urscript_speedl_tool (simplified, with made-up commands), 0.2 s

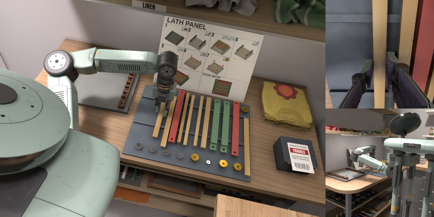R 66 846 681, 0 100 0, 98 0 -20, 19. Base. Camera 1682, 6 77 63, 100 -8 0

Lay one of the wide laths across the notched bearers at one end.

speedl(in_tool([0.000, 0.000, -0.074, 0.00, 0.00, 0.00]), a=5)
rq_move(235)
set_base([0.000, 0.000, 0.00])
